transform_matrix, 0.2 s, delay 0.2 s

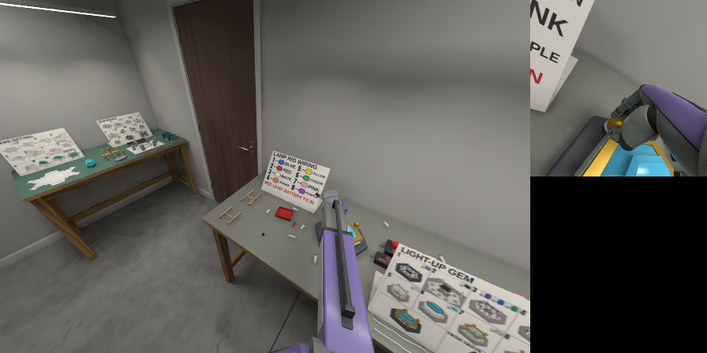R 652 -388 939, 1 0 -100, 39 -92 1, 15, tips 16 34 121, 24 62 123, 6 67 123, -9 30 73, -17 31 64. Base. Camera 43 151 1703, 80 -17 -57, -21 -98 0
matrix: 0.923 0.386 0.006 0.652 0.386 -0.923 -0.003 -0.388 0.004 0.005 -1.000 0.939; gripper: 0.015; thumb: 0.016 0.034 0.121; index: 0.024 0.062 0.123; middle: 0.006 0.067 0.123; ring: -0.009 0.030 0.073; little: -0.017 0.031 0.064
base: 0.000 0.000 0.000

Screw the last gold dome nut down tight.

matrix: 0.958 -0.286 0.004 0.652 -0.286 -0.958 0.002 -0.388 0.003 -0.003 -1.000 0.939; gripper: 0.000; thumb: 0.019 0.065 0.106; index: 0.021 0.049 0.118; middle: 0.005 0.046 0.114; ring: -0.009 0.028 0.067; little: -0.016 0.030 0.059
